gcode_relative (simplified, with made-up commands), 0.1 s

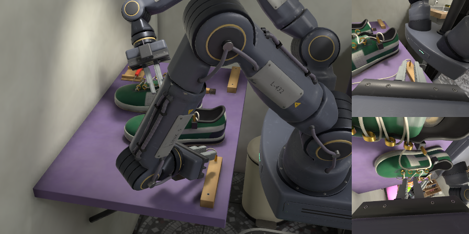R 468 -18 125, -40 57 -72, -92 -29 27, 13. L 305 164 68, -47 -80 -38, -86 51 0, 18. Base. Camera 210 913 645, 18 -82 -54, -98 -22 0

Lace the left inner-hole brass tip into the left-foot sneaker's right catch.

T2 G91 G1 X-1.7 Y-2.0 Z-2.6
